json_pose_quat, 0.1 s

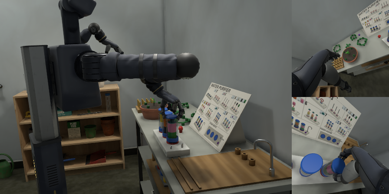R 434 -189 165, 0 0 -100, 72 -69 0, 51, tips 15 14 124, 24 80 125, 6 79 125, -10 43 56, -22 42 51. L 403 378 427, 0 0 -100, -98 18 0, 96, tips 15 12 123, 21 -106 124, 4 -106 125, -13 -107 122, -28 -104 102. Base. Camera -261 -1140 502, 50 85 -20, 86 -51 -5
{"right": {"position": [0.434, -0.189, 0.165], "rotation": [0.001, -0.920, -0.393, 0.001], "gripper": 0.051, "thumb": [0.015, 0.014, 0.124], "index": [0.024, 0.080, 0.125], "middle": [0.006, 0.079, 0.125], "ring": [-0.010, 0.043, 0.056], "little": [-0.022, 0.042, 0.051]}, "left": {"position": [0.403, 0.378, 0.427], "rotation": [0.001, -0.641, 0.767, 0.001], "gripper": 0.096, "thumb": [0.015, 0.012, 0.123], "index": [0.021, -0.106, 0.124], "middle": [0.004, -0.106, 0.125], "ring": [-0.013, -0.107, 0.122], "little": [-0.028, -0.104, 0.102]}, "base": [0.000, 0.000, 0.000]}

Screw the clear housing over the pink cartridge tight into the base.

{"right": {"position": [0.435, -0.189, 0.168], "rotation": [0.001, -0.869, -0.494, 0.001], "gripper": 0.056, "thumb": [0.015, 0.011, 0.124], "index": [0.024, 0.083, 0.125], "middle": [0.006, 0.082, 0.125], "little": [-0.021, 0.042, 0.051]}}
